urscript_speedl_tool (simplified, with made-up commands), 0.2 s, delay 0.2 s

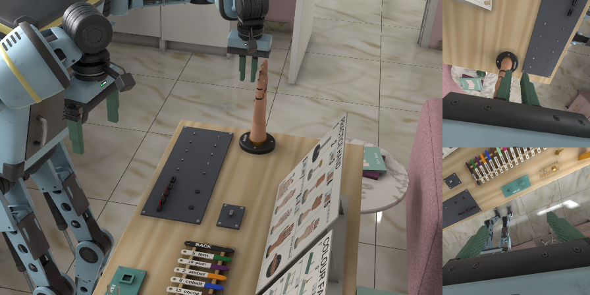R -212 671 1036, 0 100 0, -39 0 -92, 110. L 100 837 1586, 1 100 2, -98 0 22, 18. Base. Camera 1100, 2 56 83, 100 -3 0

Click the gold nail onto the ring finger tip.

right: speedl(in_tool([0.000, 0.000, 0.000, 0.00, 0.00, 0.00]), a=5)
right: rq_move(0)
left: speedl(in_tool([0.170, 0.100, 0.122, -0.01, 0.02, 0.00]), a=5)
left: rq_move(213)
set_base([0.000, 0.000, 0.00])
